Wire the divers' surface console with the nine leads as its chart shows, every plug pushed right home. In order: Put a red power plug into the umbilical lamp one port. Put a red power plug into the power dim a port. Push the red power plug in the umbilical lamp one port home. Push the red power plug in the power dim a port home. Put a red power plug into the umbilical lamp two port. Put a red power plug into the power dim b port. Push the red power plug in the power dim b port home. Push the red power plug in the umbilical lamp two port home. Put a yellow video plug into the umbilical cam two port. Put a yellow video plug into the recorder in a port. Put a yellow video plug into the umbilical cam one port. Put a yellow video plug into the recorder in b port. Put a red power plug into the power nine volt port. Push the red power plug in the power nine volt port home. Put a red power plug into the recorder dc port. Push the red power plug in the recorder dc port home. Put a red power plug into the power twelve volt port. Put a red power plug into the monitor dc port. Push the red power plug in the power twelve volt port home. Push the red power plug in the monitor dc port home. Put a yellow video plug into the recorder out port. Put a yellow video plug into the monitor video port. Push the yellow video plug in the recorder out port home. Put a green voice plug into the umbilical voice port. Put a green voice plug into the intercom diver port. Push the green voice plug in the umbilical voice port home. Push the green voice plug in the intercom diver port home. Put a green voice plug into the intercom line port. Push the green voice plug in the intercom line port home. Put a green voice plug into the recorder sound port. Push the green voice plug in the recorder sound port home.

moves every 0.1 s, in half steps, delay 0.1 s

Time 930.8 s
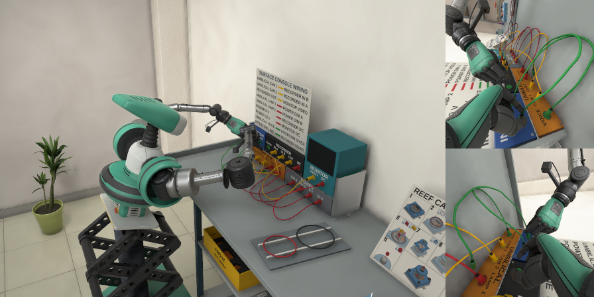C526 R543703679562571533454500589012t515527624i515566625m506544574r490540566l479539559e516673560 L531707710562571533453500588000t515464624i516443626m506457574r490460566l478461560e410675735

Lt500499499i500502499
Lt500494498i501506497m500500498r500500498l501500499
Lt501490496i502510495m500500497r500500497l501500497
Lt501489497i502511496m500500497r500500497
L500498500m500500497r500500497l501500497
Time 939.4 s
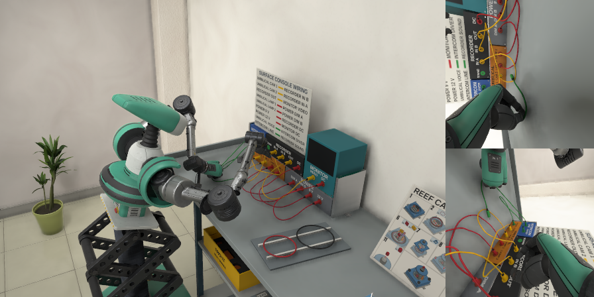C526 R547689631564568534453500588012t515527624i515566625m506544574r490540566l479539559e501680520 L488735658492572569401501488000t512454623i516446626m507455563r490457556l478458551e453658695

hold
hold
L488502495
L479502493
L473502491e502496491
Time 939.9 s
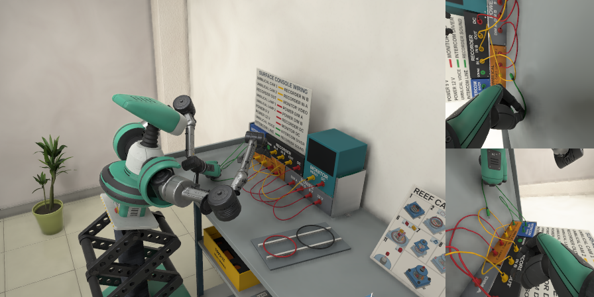C526 R547689631564568534453500588012t515527624i515566625m506544574r490540566l479539559e501680520 L486735657492572569401500488000t511453623i516445626m507455563r490457556l478458551e453658695

L473502491
L474502491
L477502492
L484502494
hold
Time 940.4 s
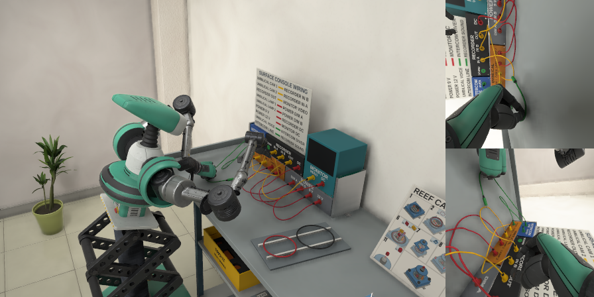C526 R547689631564568534453500588012t515527624i515566625m506544574r490540566l479539559e501680520 L481735656492572569401500488000t512453623i516445626m507455563r490457556l478458551e453658694

hold
hold
hold
hold
hold
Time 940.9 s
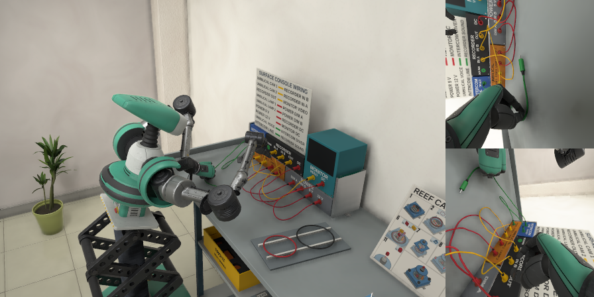C526 R547689631564568534453500588012t515527624i515566625m506544574r490540566l479539559e501680520 L480735655492572569401500488000t513454623i516445626m507455563r490457556l478458551e453658693

hold
R491500505500506500500 L506484500e488476495
R480502512500512500500 L517462501500504500500e474454495
R468502517502520499500e499486502 L525434507500514500500e455448517
R458504522502526499500e502482506 L527420513500526500500e441456542
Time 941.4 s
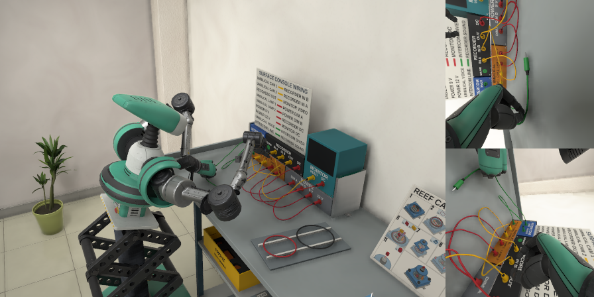C526 R545689632566569530458500591013t515527624i515566625m506544574r490540566l479539559e501679521 L483730656493572569400500490000t513454624i516446626m507455563r490457556l478458551e448650694

R455504525502528499500e506480513 L531418520502532499500
R456506527502528499500 L537424527502534499500
R456506527502528499500 L546434537502536499500t503495497i502510496m500500502r500501502l500501501
R456506527502530499500 L552448550502536499500t502509500i500497499m500500504r500503504l501501502
R458504528502530499500 L549464563502532499500t502517500i499487500m500503508r500502508l501502507
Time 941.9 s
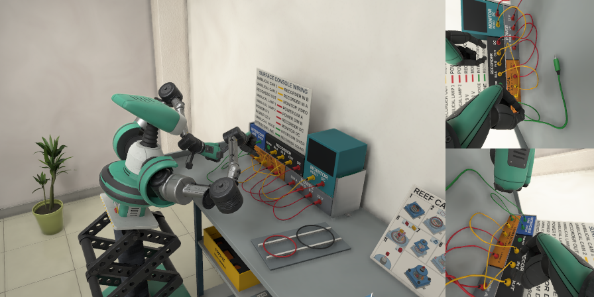C526 R533691638572568514483498598013t515527624i515566625m506544574r490540566l479539559e505673527 L494710663514571569402500520000t513456624i517447626m507455564r490458557l478459552e430647711

R459504530502528499500 L541476572502530499500t501517501i499486501m499501508l500502505
R461506530502528499500 L532484576500528500500i499490501r500500504
R461504530502530499500e518458572 L524488578499526498500t500504500m500500502r500500502l500500502e419540558
R456504527502530499500e513456575 L512488580501526498500m500500502r500500502
R453504524502528499500e508458579 L503486576502526499500
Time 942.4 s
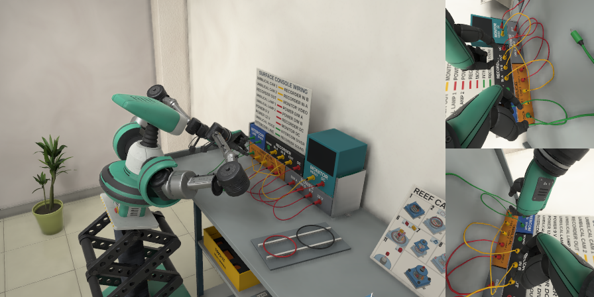C526 R523692645574567496509497600013t515527624i515566625m506544574r490540566l479539559e510663544 L504705682532570563411500545014t515473624i516433626m506457573r490460565l478461558e410657728

R452504520502528499500 L492488569502526499500l501500501
R451504518502530499500 L488488562501526498500
R451508518502530499500 L490490559500526500500
R454510521502528499500 L497488561500526500500
R458522520501526502500 L503486562502526499500
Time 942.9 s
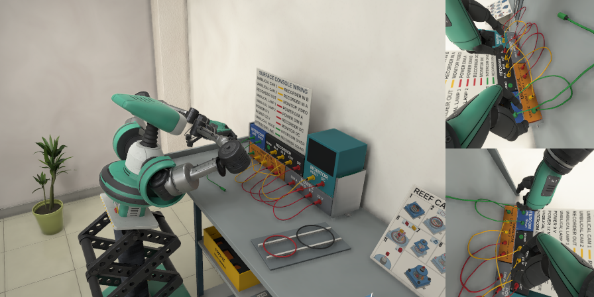C526 R510694650570567478535494594013t515527624i515566625m506544574r490540566l479539559e510655566 L503702699547570554424501565014t515473624i515432626m506457574r490460566l479461559e390669735

R460534520500526500500e477472581 L507488560502526499500
R469546515502520499500e472470564 L511488561502526499500
R480550510502512499500e484488546 L514488563502526499500
R490554503500506500500e499508532 L515486562502528499500
R498554499e505516524 L517486562502528499500
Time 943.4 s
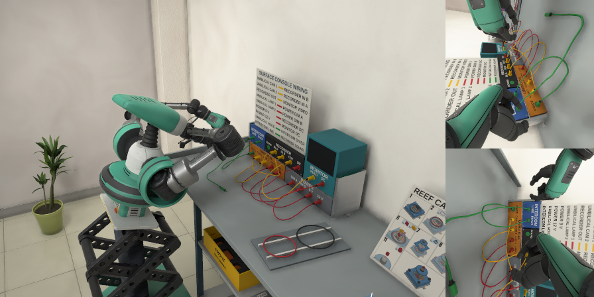C526 R502705653565568466551494586013t515527624i515566625m506544574r490540566l479539559e506651582 L506698715559569542441501581014t515473624i515432626m506457574r490460566l479461559e385675736

R499554498e507520519 L518490564502526499500
R500550500e508518514 L517486562502526499500
R498546501 L516490556502524499500
R500536500 L515492546502520499500
R499520498 L510494526500512500500t500499501
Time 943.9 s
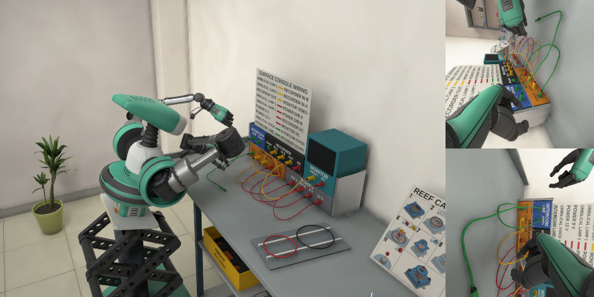C526 R502718653565568466551494586013t515527624i515566625m506544574r490540566l479539559e507656586 L511696731567568529461500592014t515473624i515432626m506457574r490460566l479461559e390676737

R499506498
hold
hold
hold
hold
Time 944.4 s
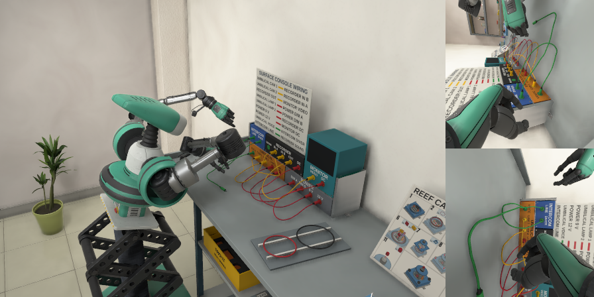C526 R502720653565568466551494586013t515527624i515566625m506544574r490540566l479539559e507656586 L512695733568568526464500593013t515472625i515432626m506457574r490460566l479461559e391676737

B497497500
B489490500
B478481500
B471474500
B472474500
B479481500
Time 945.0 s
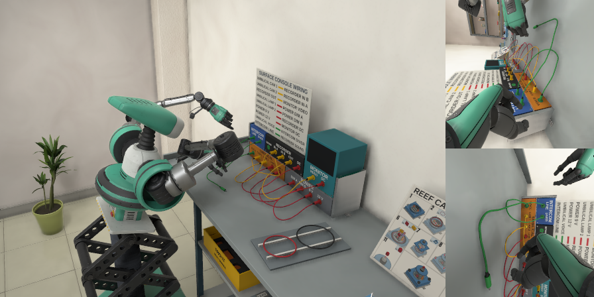C526 R497719641565568466551494586013t515527624i515566625m506544574r490540566l479539559e502656573 L507695721568568526464500593013t515472625i515432626m506457574r490460566l479461559e386676723

hold
hold
hold
hold
hold
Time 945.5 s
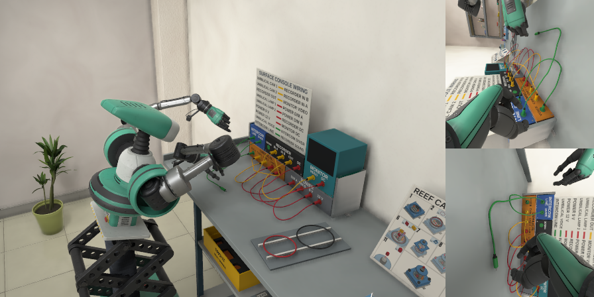C526 R496720638565568466551495586013t515527624i515566625m506544574r490540566l479539559e501656570 L506696718568569526464500593013t515472625i515432626m506457574r490460566l479461559e385676720

hold
hold
hold
hold
hold
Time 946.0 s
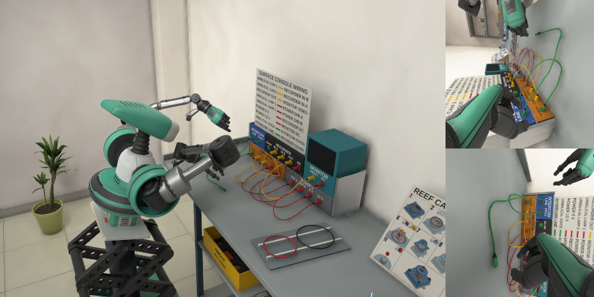C526 R496720637565568466551494586013t515527624i515566625m506544574r490540566l479539559e501656570 L506695717568569526464500593013t515472625i515432626m506457574r490460566l479461559e385676720

hold
R500510500500510500500t500501500i500498500e492492515
R502522501500520500500t501505499i501494499m500500499r500500499e480484533
R504534501500528500500t500502500i500498500m499500500r499500500e480500547
R504540501502532499500t500502500i500498500r499500500
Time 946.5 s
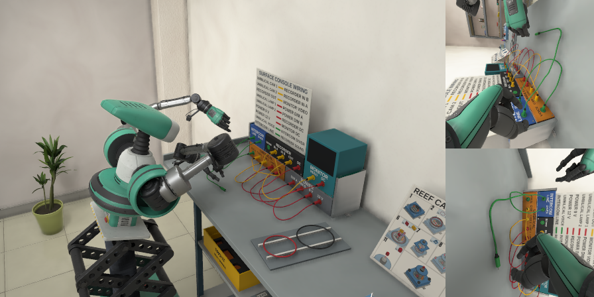C526 R496723637561568460559494580008t515530624i516563625m506544574r490540566l479539559e498655576 L506695716568568526464500593013t515472625i515432626m506457574r490460566l479461559e385676720

R504548499500530500500t500505499i500495499m500500498r500500499l500500499
R502546501500524500500t500500501i500501500m501500500r501500500l500500501
R500538500500516500500m500500501
R500526500r500500501
Rt500499500
